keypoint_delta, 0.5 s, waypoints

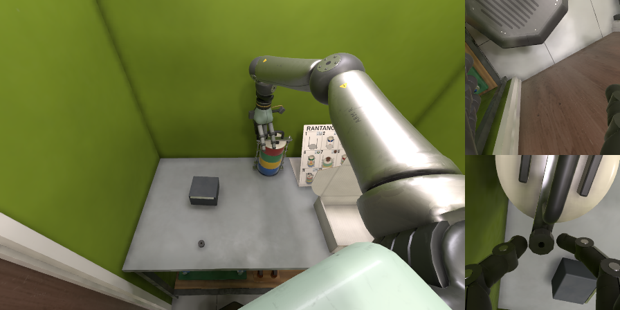R 120 546 653, 0 100 0, 31 0 -95, 29, tips 0 -25 145, 23 97 133, 0 22 147, -23 96 135. L -225 786 -62, 9 98 -20, -52 -12 -85, 126, tips 0 76 145, 23 -74 147, 0 -74 147, -23 -74 147. Base. Head -24 46. Camera 1601, 0 72 70, 100 0 0

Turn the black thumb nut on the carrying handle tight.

R501499500495501476503501528t500507498i500503498m500491498r500504497 L500499500498502502501500500 B500500500 E505500
